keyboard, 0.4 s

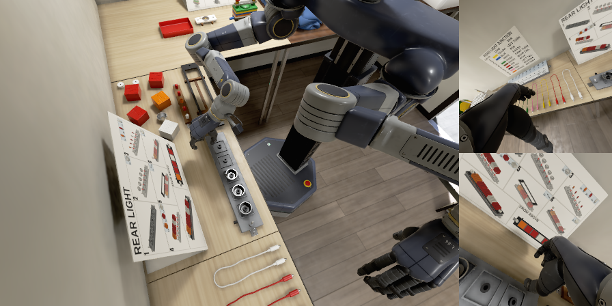R -64 715 436, 0 100 0, -93 0 -36, 31, tips 15 15 124, 15 79 125, 6 43 74, -10 41 66, -21 39 59. L 332 494 48, 0 100 0, 79 0 61, 96, tips 15 12 123, 21 -106 124, 4 -106 125, -13 -107 122, -28 -104 102. Base. Camera 792, 4 87 49, 100 -4 0

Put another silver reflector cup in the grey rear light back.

R> a67 w60
